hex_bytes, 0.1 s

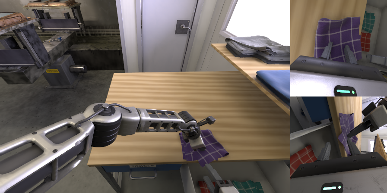R 247 550 143, -6 45 89, -3 -89 45, 52. L 254 542 263, 53 85 2, 3 0 -100, 39. Base. Head 0 43. Camera 1360, 0 68 73, 100 0 0

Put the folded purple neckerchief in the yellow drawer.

8018178568008008008D0800800800800800800A53800800800800800
